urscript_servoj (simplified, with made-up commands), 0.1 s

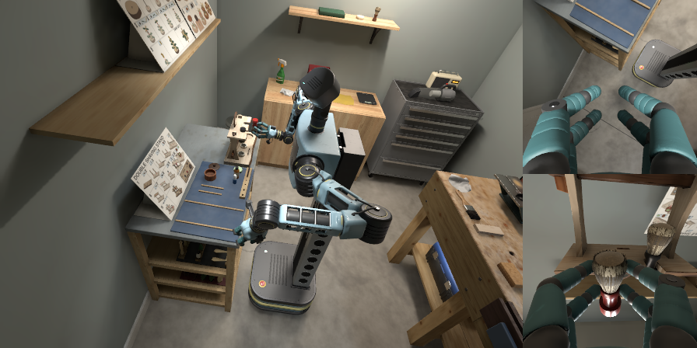R joints 65 90 -148 95 87 94 -99, 329 -501 190, 98 5 18, -4 100 -7, 31, tips 18 -24 131, 19 24 130, -19 20 130, -19 -19 130. L joints 73 135 -68 133 -59 75 -154, 264 418 343, 24 -26 -93, -87 -48 -9, 21, tips 19 18 131, 19 -19 131, -19 -19 131, -19 18 131. Torso joints 814. Base. Camera 240 979 1155, 0 -74 -67, -99 -10 11
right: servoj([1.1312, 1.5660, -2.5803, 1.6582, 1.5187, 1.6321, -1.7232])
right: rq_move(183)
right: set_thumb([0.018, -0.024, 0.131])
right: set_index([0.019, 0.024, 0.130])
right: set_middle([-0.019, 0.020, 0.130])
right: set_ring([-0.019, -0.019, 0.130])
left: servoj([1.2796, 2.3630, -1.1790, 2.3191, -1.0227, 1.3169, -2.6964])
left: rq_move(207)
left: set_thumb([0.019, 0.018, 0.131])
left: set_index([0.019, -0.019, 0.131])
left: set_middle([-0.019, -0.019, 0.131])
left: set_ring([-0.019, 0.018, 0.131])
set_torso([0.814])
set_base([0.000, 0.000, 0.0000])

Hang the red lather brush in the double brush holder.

right: servoj([1.0751, 1.4531, -2.5806, 1.6162, 1.6707, 1.6793, -1.6884])
right: rq_move(217)
right: set_thumb([0.019, -0.004, 0.124])
right: set_index([0.018, -0.008, 0.115])
right: set_middle([-0.020, -0.004, 0.120])
right: set_ring([-0.020, 0.006, 0.119])
left: servoj([1.2793, 2.3636, -1.1796, 2.3184, -1.0222, 1.3184, -2.6975])
left: set_thumb([0.019, 0.019, 0.132])
